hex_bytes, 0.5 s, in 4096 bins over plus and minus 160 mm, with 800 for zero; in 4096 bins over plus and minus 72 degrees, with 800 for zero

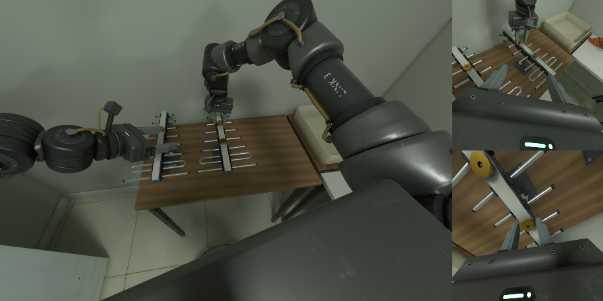R -29 507 550, 0 100 0, -98 0 22, 34. L -186 362 323, 58 53 62, 73 0 -68, 80. Base. Head -21 53. Camera 684, 0 80 60, 100 0 0

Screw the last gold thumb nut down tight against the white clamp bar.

7FE8018068018007F9FFF800800800800800800451800800800800800
